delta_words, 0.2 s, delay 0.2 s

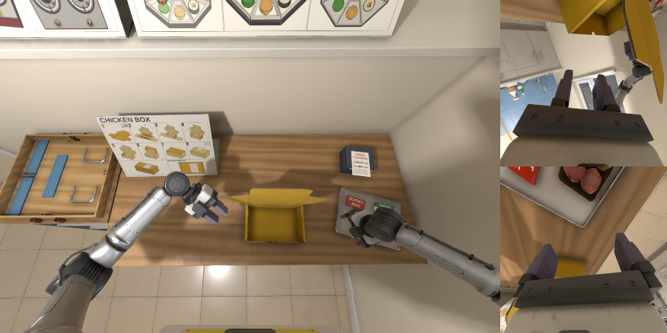R 378 756 51, 0 100 0, 43 0 -90, 94. L -102 678 91, 71 52 -48, 70 -47 54, 35. Base. Head 0 69. Camera 885, 0 93 36, 100 0 0

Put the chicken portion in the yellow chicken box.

R right 36 down 8 away 7 cw 17 L right 4 up 17 away 14 tipnear 12 ccw 12 tipright 6 B500500500
